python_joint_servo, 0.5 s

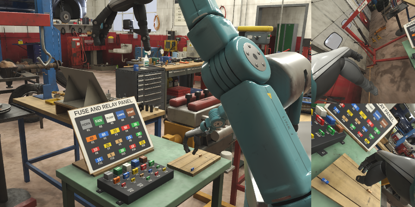R joints 36 119 -72 104 68 -10 52, 320 -656 75, 5 -3 -100, 87 -49 6, 18, tips 15 31 124, 24 63 125, 7 63 125. L joints 155 -20 -63 11 71 -108 32, 454 -19 608, 10 0 -100, -100 0 -10, 96, tips 15 12 123, 21 -106 124, 4 -106 125. Torso joints 295. Base. Camera 245 642 639, 19 -95 -25, -98 -20 2
right.servo_j([0.629, 2.072, -1.262, 1.811, 1.182, -0.177, 0.900])
right.gripper.move(0.018)
right.move_thumb(0.015, 0.031, 0.124)
right.move_index(0.024, 0.063, 0.125)
right.move_middle(0.007, 0.063, 0.125)
left.servo_j([2.710, -0.350, -1.098, 0.198, 1.239, -1.885, 0.552])
left.gripper.move(0.096)
left.move_thumb(0.015, 0.012, 0.123)
left.move_index(0.021, -0.106, 0.124)
left.move_middle(0.004, -0.106, 0.125)
torso.move(0.295)
base.move(0.000, 0.000, 0.000)

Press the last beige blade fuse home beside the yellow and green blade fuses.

right.servo_j([0.162, 2.120, -1.207, 1.609, 1.198, 0.236, 1.070])
right.move_thumb(0.015, 0.030, 0.124)
left.servo_j([2.711, -0.351, -1.098, 0.198, 1.239, -1.885, 0.553])
